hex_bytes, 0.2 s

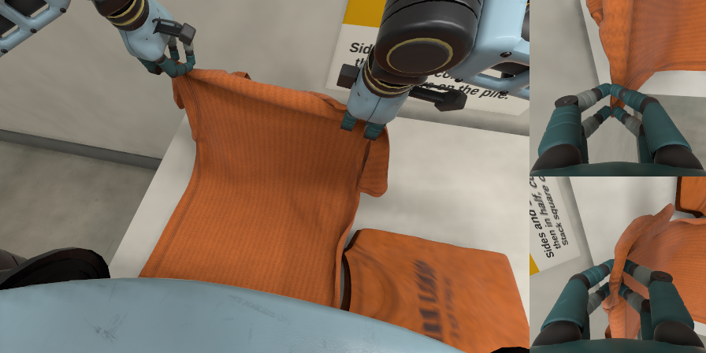R 162 304 290, 16 91 40, -34 43 -84, 0, tips 18 -7 132, 19 10 131, -19 3 130, -19 -13 130. L -166 303 419, 16 91 39, -34 42 -84, 0, tips 19 -5 128, 19 -15 129, -19 -16 130, -19 -1 129. Base. Head 12 60. Camera 1414, 0 87 49, 100 0 0

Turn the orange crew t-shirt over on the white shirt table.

800800800800800800FFF800800800800800800800800800800800800800800800800800800FFF8008008008008008008008008008008008008B07EB800800800
